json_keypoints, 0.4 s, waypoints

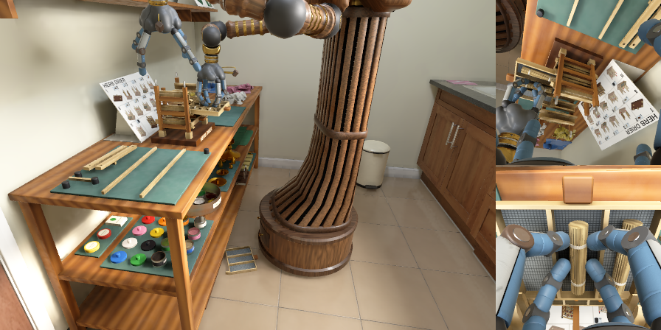R 546 137 969, 5 -1 -100, 84 54 4, 35, tips 0 -27 179, 27 1 178, 0 27 178, -27 -1 178. L 674 405 1181, 5 -25 -97, 56 81 -18, 180, tips 0 100 179, 146 0 157, 0 -99 179, -145 0 158. Base. Camera 427 1475 1302, -3 -90 -44, -100 4 0
{"right": {"points": [539.6, 138.5, 1088.7, 522.6, 122.4, 967.8, 568.7, 151.8, 969.8], "thumb": [0.0, -27.5, 178.5], "index": [26.7, 0.8, 177.5], "middle": [0.5, 26.8, 177.8], "ring": [-27.2, -1.1, 178.2]}, "left": {"points": [668.0, 435.1, 1297.3, 730.8, 485.1, 1163.4, 618.1, 324.4, 1199.3], "thumb": [0.0, 99.9, 179.0], "index": [146.2, -0.2, 157.2], "middle": [0.1, -99.3, 178.8], "ring": [-145.5, 0.0, 157.6]}, "base": [0.0, 0.0, 0.000]}

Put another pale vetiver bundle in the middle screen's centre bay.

{"right": {"points": [531.7, 134.5, 1120.7, 513.4, 117.4, 999.8, 562.2, 148.6, 1001.9], "thumb": [0.0, -29.3, 178.7], "index": [28.4, 1.4, 178.1], "middle": [0.8, 27.6, 178.3], "ring": [-27.0, -1.0, 178.1]}, "left": {"points": [667.9, 435.1, 1297.4, 730.7, 485.1, 1163.5, 617.9, 324.2, 1199.5], "thumb": [0.0, 99.8, 179.0], "index": [146.1, -0.2, 157.3], "middle": [0.1, -99.7, 178.8], "ring": [-145.5, 0.0, 157.5]}}
